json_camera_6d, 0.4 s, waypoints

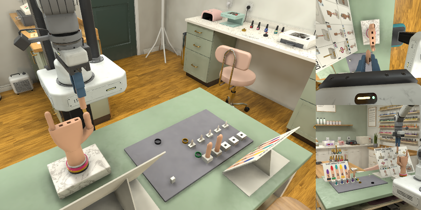R -204 -38 562, 0 81 58, -58 -47 66, 16. Base. Camera 1478, 0 -81 -58
{"arm": {"position": [-0.204, -0.038, 0.562], "rotation": [-0.812, 0.341, -0.474, -0.584, -0.473, 0.660], "gripper": 0.016}, "base": [0.000, 0.000, 0.000]}

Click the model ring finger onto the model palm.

{"arm": {"position": [-0.270, -0.011, 0.558], "rotation": [-0.812, 0.335, -0.478, -0.584, -0.475, 0.658], "gripper": 0.000}, "base": [0.000, 0.000, 0.000]}
